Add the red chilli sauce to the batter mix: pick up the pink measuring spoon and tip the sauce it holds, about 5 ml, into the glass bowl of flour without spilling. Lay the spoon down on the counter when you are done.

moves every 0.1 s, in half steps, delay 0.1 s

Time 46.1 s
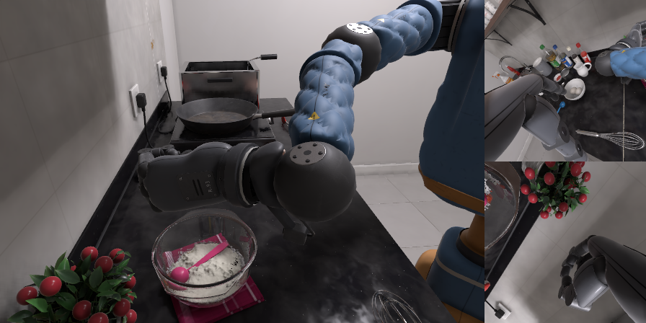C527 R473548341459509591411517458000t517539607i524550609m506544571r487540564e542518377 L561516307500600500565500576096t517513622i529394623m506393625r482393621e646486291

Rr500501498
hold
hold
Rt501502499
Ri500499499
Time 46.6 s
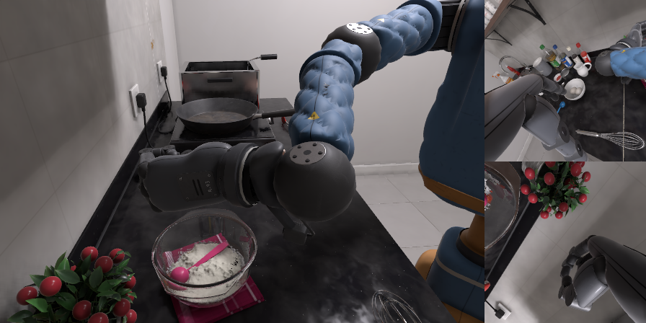C527 R473548341459509591411517458000t517539607i524550609m506544569r487541561e542518377 L561516307500600500565500576096t517513622i529394623m506393625r482393621e646486291

hold
hold
Rt500501499
hold
hold
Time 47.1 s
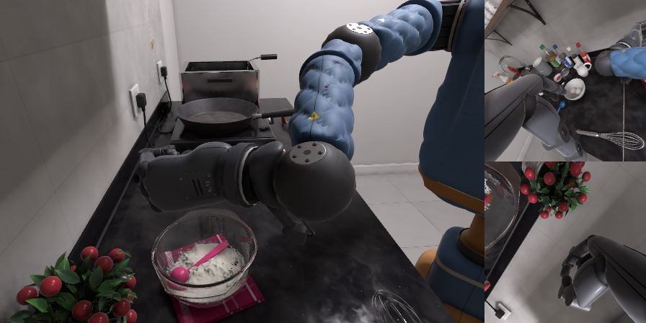C527 R473548341459509591411517458000t517539607i524550609m506544569r487541561e542518377 L561516307500600500565500576096t517513622i529394623m506393625r482393621e646486291

hold
hold
hold
hold
Ri500498499
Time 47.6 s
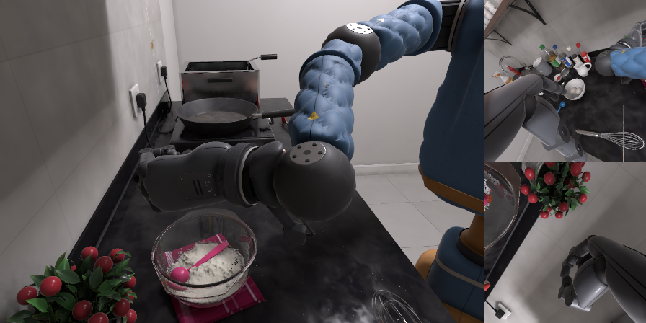C527 R473548341459509591411517459000t517539607i524550608m506544569r487541561e542518377 L561516307500600500565500576096t517513622i529394623m506393625r482393621e646486291

Rt501503499
hold
Ri500498499
hold
Rt500501499
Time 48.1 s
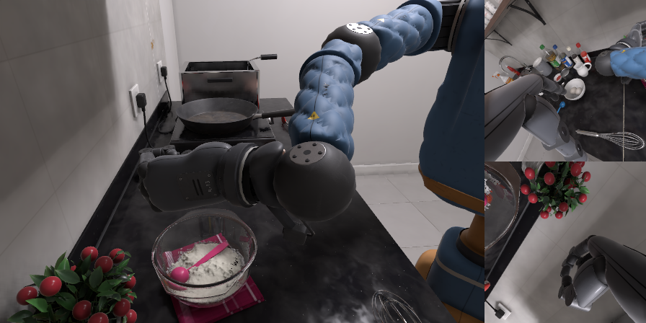C527 R473548341459509591411517458000t517539607i524550608m506544569r487541561e542518377 L561516307500600500565500576096t517513622i529394623m506393625r482393621e646486291

hold
hold
hold
Ri500499499
hold
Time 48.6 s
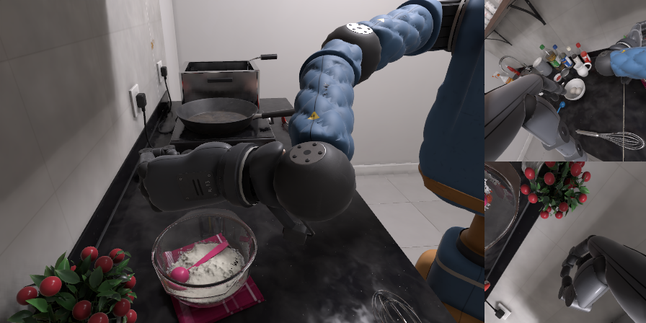C527 R473548341459509591411517458000t517539607i524550608m506544569r487541561e542518377 L561516307500600500565500576096t517513622i529394623m506393625r482393621e646486291

hold
hold
hold
hold
hold
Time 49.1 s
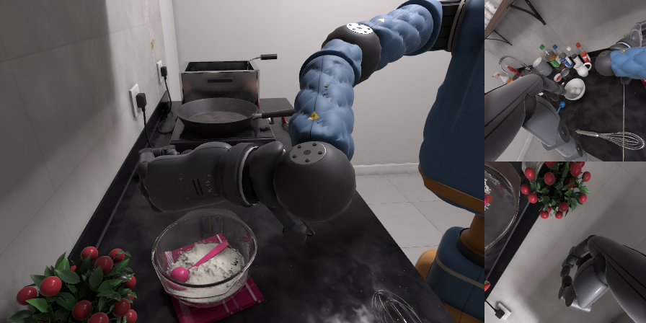C527 R473548341459509591411517458000t517539607i524550608m506544569r487541561e542518377 L561516307500600500565500576096t517513622i529394623m506393625r482393621e646486291

Rt501503500i500498500
hold
Ri500498499
hold
Rt501501499
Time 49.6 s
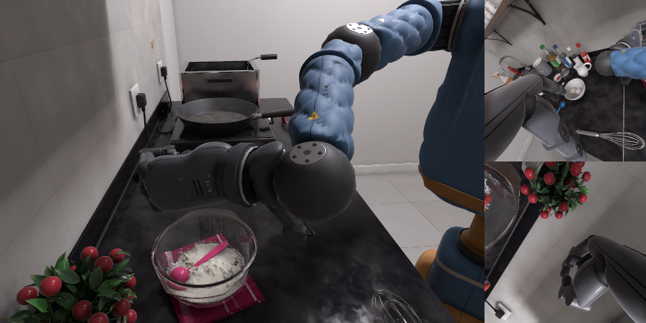C527 R473548341459509591411517458000t517539608i524550609m506544569r487541561e542518377 L561516307500600500565500576096t517513622i529394623m506393625r482393621e646486291

hold
Rt500501499
hold
Ri500499499
hold
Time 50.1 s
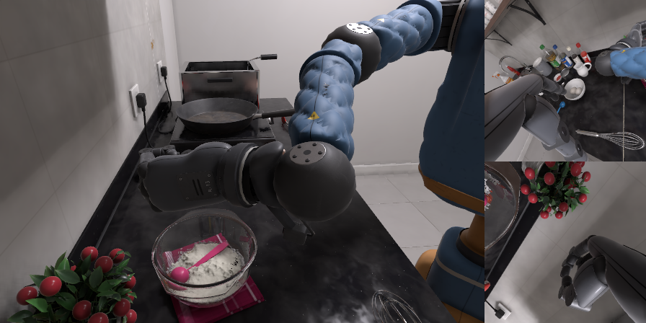C527 R473548341459509591411517458000t517539607i524550608m506544569r487541561e542518377 L561516307500600500565500576096t517513622i529394623m506393625r482393621e646486291

hold
hold
hold
Ri500498499
hold
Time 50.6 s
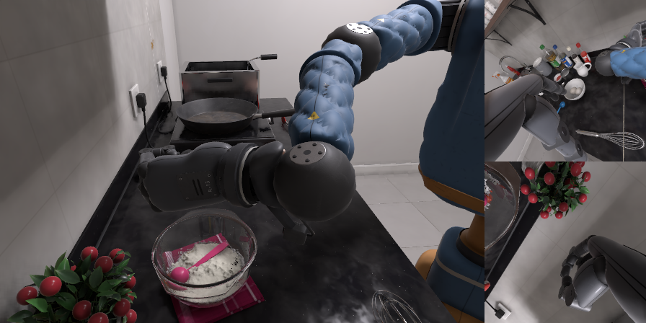C527 R473548341459509591411517458000t517539607i524550608m506544569r487541561e542518377 L561516307500600500565500576096t517513622i529394623m506393625r482393621e646486291

hold
hold
hold
hold
hold
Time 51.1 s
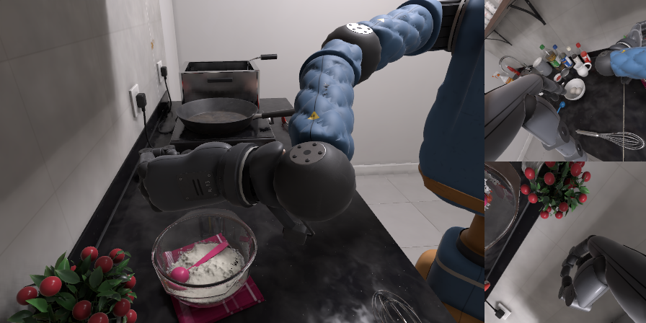C527 R473548341459509591411517458000t517539607i524550608m506544569r487541561e542518377 L561516307500600500565500576096t517513622i529394623m506393625r482393621e646486291

hold
hold
hold
hold
Rt501502499i500498499
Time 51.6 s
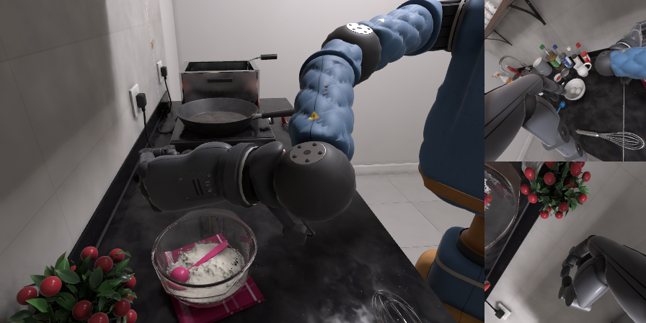C527 R473548341459509591411517458000t517539607i524550608m506544569r487541561e542518377 L561516307500600500565500576096t517513622i529394623m506393625r482393621e646486291

hold
hold
hold
hold
hold
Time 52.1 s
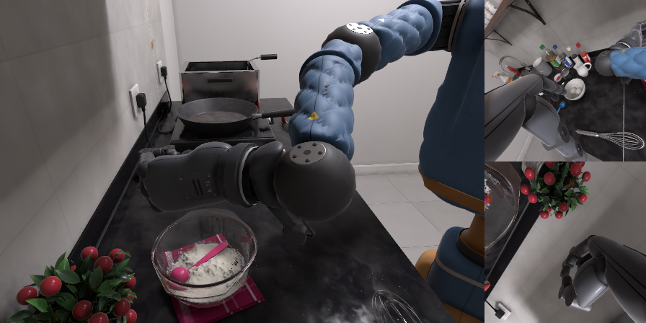C527 R473548341459509591411517458000t517539607i524550608m506544569r487541561e542518377 L561516307500600500565500576096t517513622i529394623m506393625r482393621e646486291

hold
hold
hold
hold
Ri500499499
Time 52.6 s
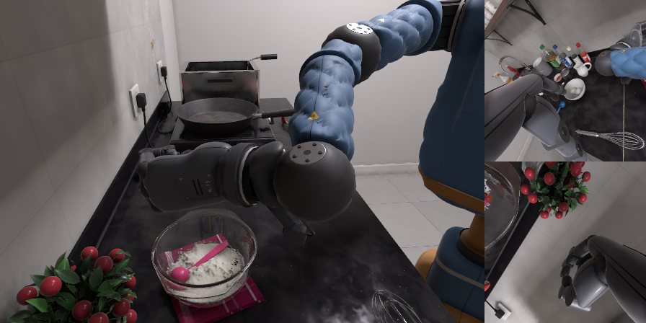C527 R473548341459509591411517458000t517539607i524550608m506544569r487541561e542518377 L561516307500600500565500576096t517513622i529394623m506393625r482393621e646486291

hold
hold
hold
hold
hold
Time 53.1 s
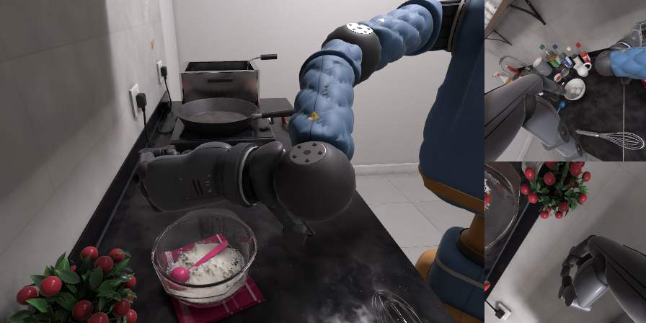C527 R473548341459509591411517458000t517539607i524551608m506544569r487541561e542518377 L561516307500600500565500576096t517513622i529394623m506393625r482393621e646486291

hold
hold
hold
hold
hold
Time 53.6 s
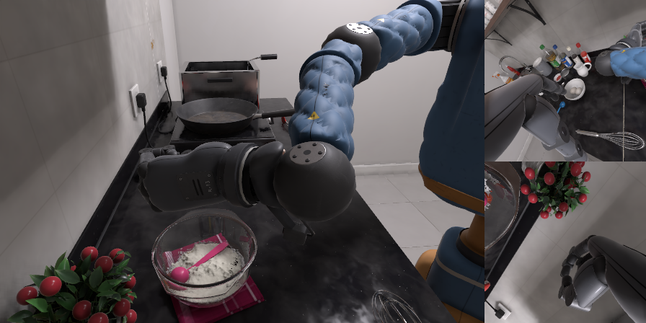C527 R473548341459509591411517458000t517539607i524551608m506544569r487541561e542518377 L561516307500600500565500576096t517513622i529394623m506393625r482393621e646486291

hold
hold
hold
hold
hold
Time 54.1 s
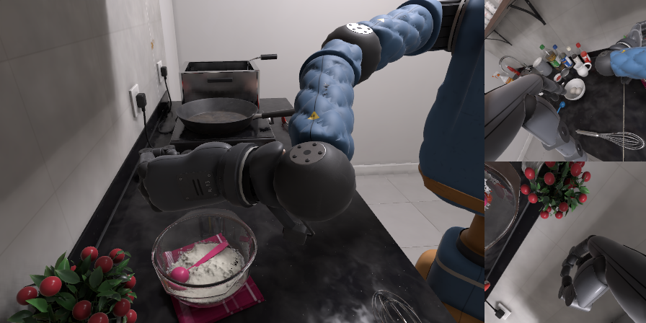C527 R473548341459509591411517458000t517539607i524551608m506544569r487541561e542518377 L561516307500600500565500576096t517513622i529394623m506393625r482393621e646486291

hold
hold
hold
hold
hold
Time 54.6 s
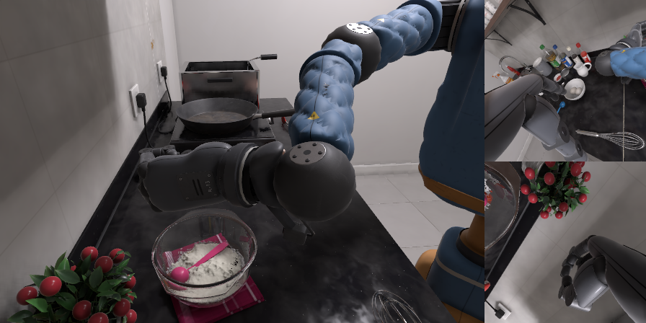C527 R473548341459509591411517458000t517539607i524551608m506544569r487541561e542518377 L561516307500600500565500576096t517513622i529394623m506393625r482393621e646486291

hold
hold
hold
hold
hold
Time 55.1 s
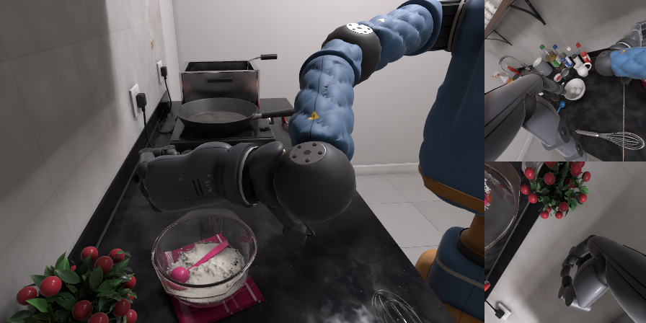C527 R473548341459509591411517458000t517539607i524551608m506544569r487541561e542518377 L561516307500600500565500576096t517513622i529394623m506393625r482393621e646486291

hold
hold
hold
hold
hold
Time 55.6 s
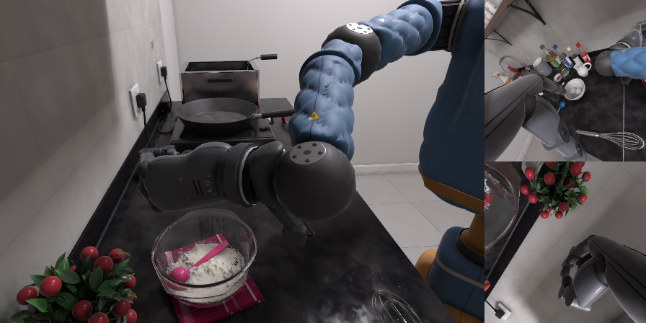C527 R473548341459509591411517458000t517539607i524551608m506544569r487541561e542518377 L561516307500600500565500576096t517513622i529394623m506393625r482393621e646486291

hold
hold
hold
hold
hold
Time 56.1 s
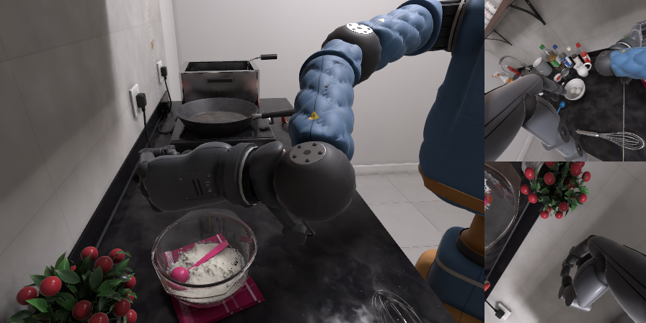C527 R473548341459509591411517458000t517539607i524551608m506544569r487541561e542518377 L561516307500600500565500576096t517513622i529394623m506393625r482393621e646486291

hold
Rt501503499i500496499
Ri500496498m500500498r500500499
Rt501504499i500495498m500500497r500501498
Rt501501499i500499499
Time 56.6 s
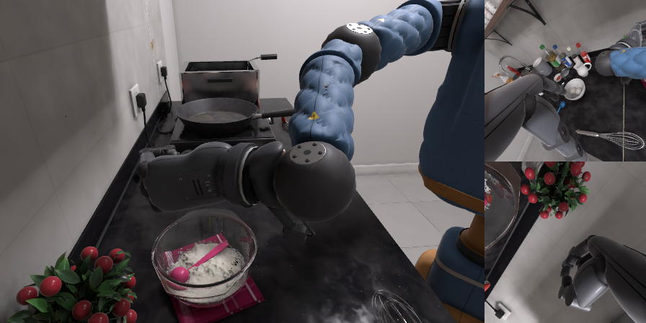C527 R473548341459509591411517458000t517539607i524550608m506544568r487541561e542518377 L561516307500600500565500576096t517513622i529394623m506393625r482393621e646486291

Rm500500499r500500499
Rt500501499m500500501r500499501
Rm500500502
hold
Rr500500501
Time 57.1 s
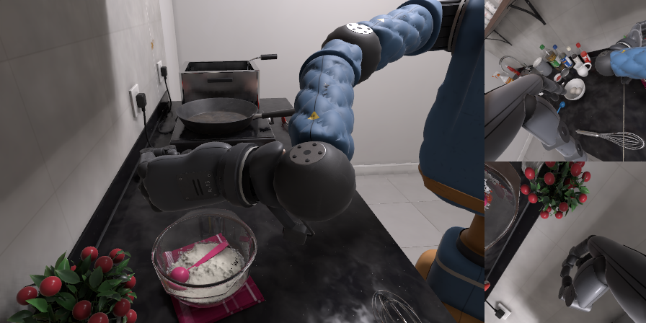C527 R473548341459509591411517458000t517539607i524550608m506544568r487541560e542518377 L561516307500600500565500576096t517513622i529394623m506393625r482393621e646486291

hold
Rt501503499i500497498
Ri500496498m500500499r500500499
Rt501504499m500500498r500501498
Rt501501500i500499500
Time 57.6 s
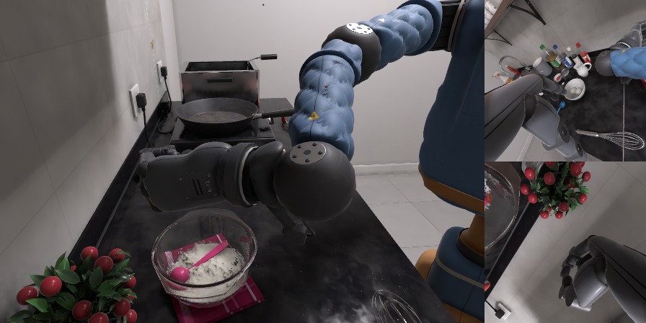C527 R473548341459509591411517458000t517539607i524549608m506544568r487541561e542518377 L561516307500600500565500576096t517513622i529394623m506393625r482393621e646486291

Rm500500499r500500499
Rm500500501r500499501
Ri500499499m500500502
hold
Rr500500501
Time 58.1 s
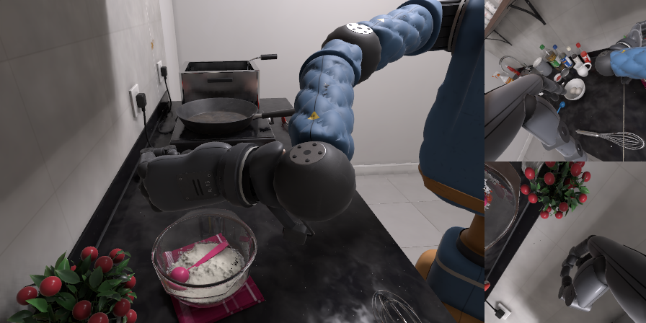C527 R473548341459509591411517458000t517539607i524550609m506544568r487541560e542518377 L561516307500600500565500576096t517513622i529394623m506393625r482393621e646486291

hold
hold
hold
hold
hold
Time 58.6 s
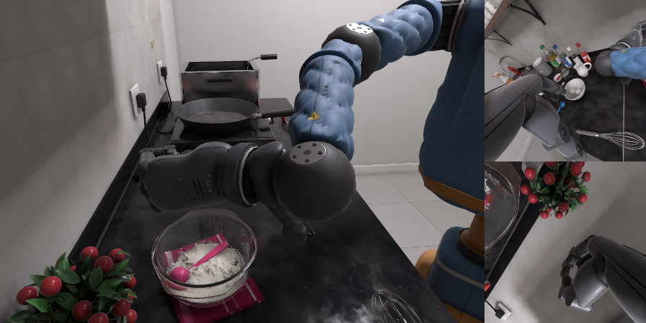C527 R473548341459509591411517458000t517539607i524550609m506544568r487541561e542518377 L561516307500600500565500576096t517513622i529394623m506393625r482393621e646486291

hold
hold
hold
hold
Ri500499499
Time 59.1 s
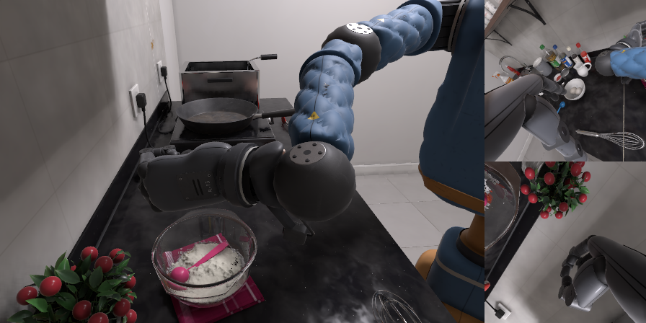C527 R473548341459509591411517458000t517539607i524550609m506544568r487541561e542518377 L561516307500600500565500576096t517513622i529394623m506393625r482393621e646486291

Rt501503498i500497498
Ri500496498m500500499r500501499
Rm500500498r500501498
Rt501501500i500499500
Rm500500499r500499500
